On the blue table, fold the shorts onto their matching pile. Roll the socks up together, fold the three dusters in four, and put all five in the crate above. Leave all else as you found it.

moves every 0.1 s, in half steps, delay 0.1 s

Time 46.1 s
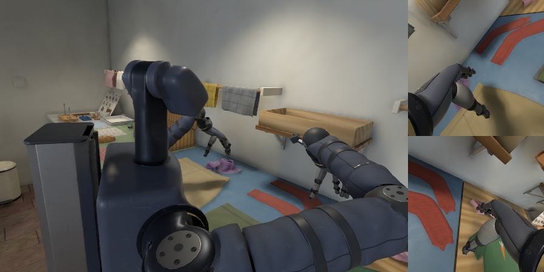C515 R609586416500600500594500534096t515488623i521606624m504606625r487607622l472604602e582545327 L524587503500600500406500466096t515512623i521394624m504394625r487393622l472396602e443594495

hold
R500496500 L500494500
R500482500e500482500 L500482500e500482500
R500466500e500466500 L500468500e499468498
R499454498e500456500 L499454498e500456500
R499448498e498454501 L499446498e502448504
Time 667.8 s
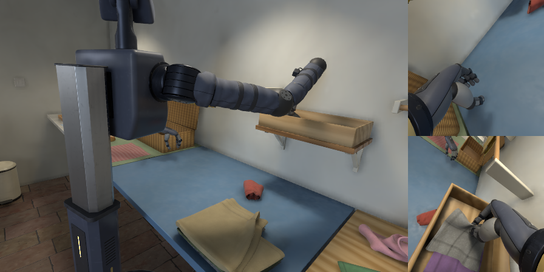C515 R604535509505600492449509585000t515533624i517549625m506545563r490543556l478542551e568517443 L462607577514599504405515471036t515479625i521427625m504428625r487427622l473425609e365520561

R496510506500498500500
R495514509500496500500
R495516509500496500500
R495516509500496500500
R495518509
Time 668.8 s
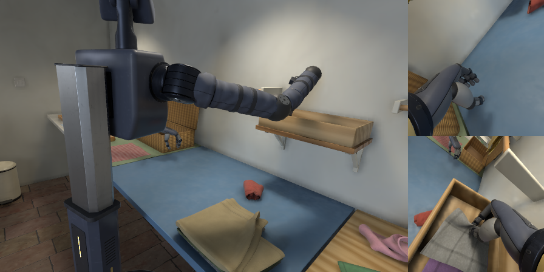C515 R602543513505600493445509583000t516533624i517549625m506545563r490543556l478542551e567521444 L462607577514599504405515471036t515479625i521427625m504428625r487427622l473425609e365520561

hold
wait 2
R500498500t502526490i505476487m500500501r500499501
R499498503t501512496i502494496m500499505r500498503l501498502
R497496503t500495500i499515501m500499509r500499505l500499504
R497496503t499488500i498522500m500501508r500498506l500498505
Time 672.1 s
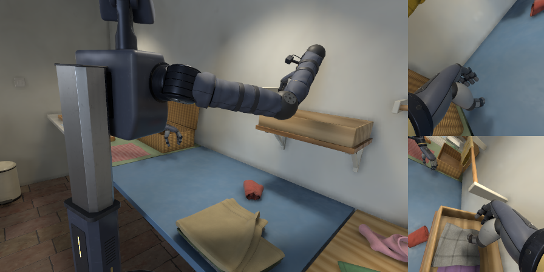C515 R596517511498600508470492595029t515516624i515577625m506544574r490540566l478539560e570518435 L462600580515599504406516470046t515483625i521423625m504423625r487422622l473420609e364514562

R466454501507520501500 L501440519498494496500
R460450504508522503500 L503432523498496494500e497444503
R454450510510524502500 L504426524498496494500e500436500
R449454517510526502500 L505420526500494494500e494442496
R442460527508526503500 L503418527500494494500e481462491
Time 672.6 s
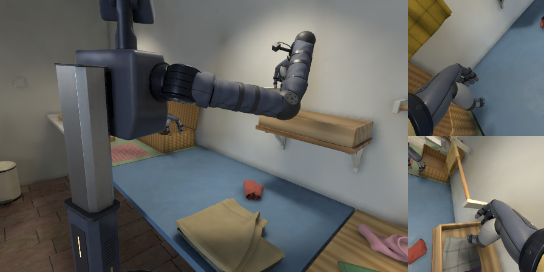C515 R586504512499599516490484598029t515516624i515577625m506544574r490540566l478539560e570517432 L463582586520598503408520465046t515484625i521423625m504423625r487422622l473420609e362500561

R439468534506524504500 L502418525498494494500e476482489
R434476545504524505500 L502418525497494493500e476488489
R433482552504524505500 L504418524498494494500
R434486554506522504500 L504420524498494496500
R436492555505522502500 L503424523497494497500
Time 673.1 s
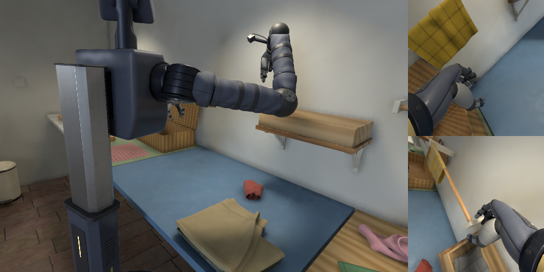C515 R568497524500598521514479597029t515516624i515577625m506544574r490540566l478539560e569516441 L464559593526597503412525459046t515484625i521423625m504423625r487422622l473420609e357495559

R437494557503522503500 L506424524497492497500
R439494560503522503500 L506424524498492496500
R439496562503520503500 L506424524498494496500
R439498562504518505500 L504424524497494497500e505472496
R442498563504518505500e473484565 L508424525497492497500
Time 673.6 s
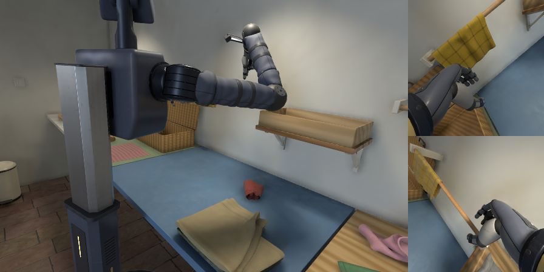C515 R551495540502597525534476591029t515516624i515577625m506544574r490540566l478539560e564513458 L466538599529596503416527453046t515484625i521423625m504423625r487422622l473420609e358489558

R445498564504518505500e472478562 L511424526498492496500
R445496566504516505500e466478564 L513424527498492496500
R446498568503516503500e462484564 L515422531497492497500
R448500567503518503500e454484567 L518422533497492497500
R452502568502518506500e454484561 L523424534495492498500
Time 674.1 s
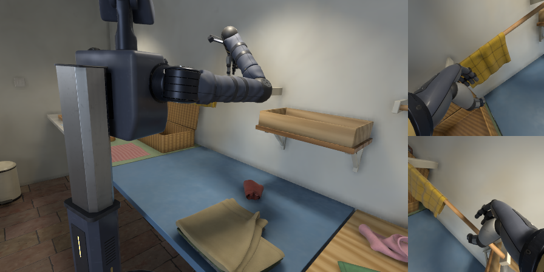C515 R536495559502596527550476583029t515516624i515577625m506544574r490540566l478539560e554508476 L469517607531595502420527446046t515484625i521423625m504423625r487422622l473420609e364482558

R456504571504518505500 L526426537496490500500
R458506572504518505500 L531432537496488500500
R462512570502516506500 L533446538496488500500
R467514566500514504500 L534462540496490500500
R472514562500512504500e460468530 L533480538496492502500
